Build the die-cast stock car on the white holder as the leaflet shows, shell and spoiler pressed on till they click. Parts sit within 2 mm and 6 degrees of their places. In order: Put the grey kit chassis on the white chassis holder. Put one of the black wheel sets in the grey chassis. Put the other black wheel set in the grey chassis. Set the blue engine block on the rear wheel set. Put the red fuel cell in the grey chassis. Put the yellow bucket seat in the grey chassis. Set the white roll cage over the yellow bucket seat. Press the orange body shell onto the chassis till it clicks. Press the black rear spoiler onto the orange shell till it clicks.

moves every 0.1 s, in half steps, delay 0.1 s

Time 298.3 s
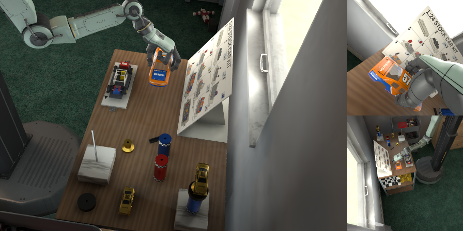C551 R515748517499599483599499488072t520511649i530602650m508602650r487551568e402700494

R399476466
R396484466
R398494468m500474494r500501500
R407504469
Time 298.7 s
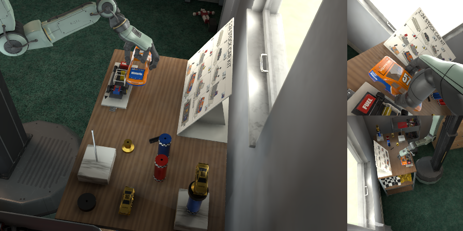C551 R490741509499599483599499488072t520511649i530602650m508602650r487551568e382703487

R428520477
R459540486
R483548493
R494542498
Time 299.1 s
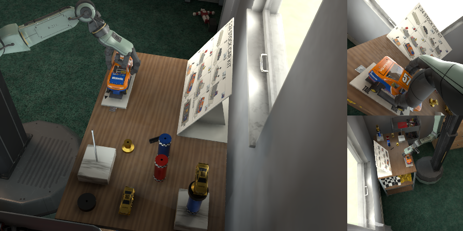C551 R475745504499599483599499488072t520511649i530602650m508602650r487551568e366702481

R497526500
R500510500
hold
hold
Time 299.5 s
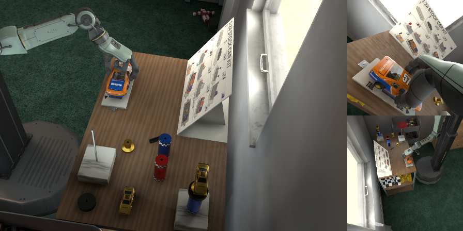C551 R474752504498599483599500488072t520511649i530602650m508602650r487551568e365702480

hold
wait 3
R497502500
R497508500500500503500
R497510500
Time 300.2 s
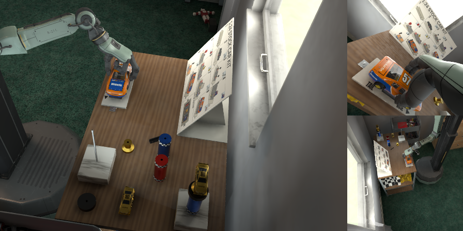C551 R474752504498599483599500488072t520511649i530602650m508602650r487551568e365702480

R500510500
R500510500
R500508500
R500508500
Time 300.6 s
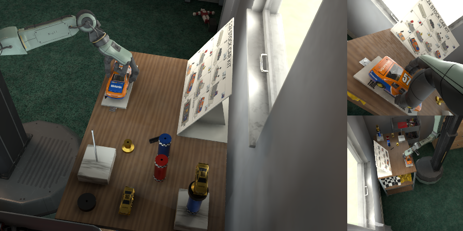C551 R474755504497599483599501488072t520511649i530602650m508602650r487551568e365702480

R500510500
R500514500
R497520500
R498528499
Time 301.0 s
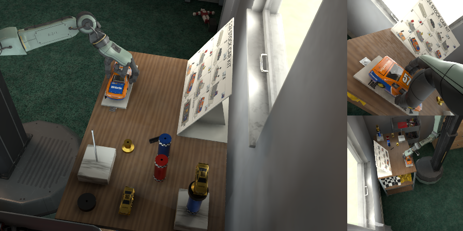C551 R474756504498599483599500488072t519511649i530601650m508602650r487551568e365702480

R498534499
R497540498
R497542498
R496542499
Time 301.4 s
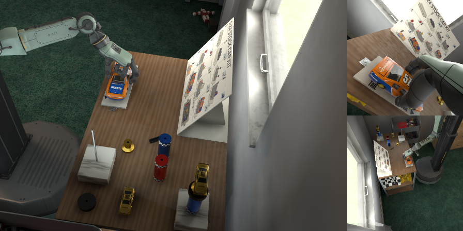C551 R474757504498599483599500487072t517510648i529600649m507600649r487551568e366702480

hold
hold
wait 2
R497528498
R497514498
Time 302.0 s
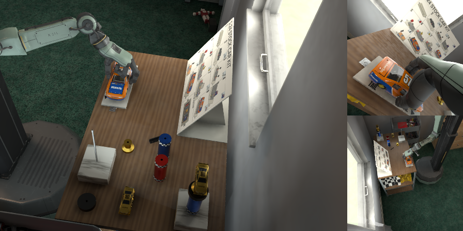C551 R474757504498599483599499487072t516509648i529599649m507600648r487551568e366702480

R498506499
R497498500
R497492500
R497490500
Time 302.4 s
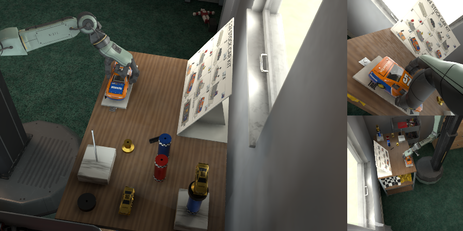C551 R474757504497599483599501487072t518510648i530600649m508600649r487551568e366703480

R499490502
hold
hold
hold
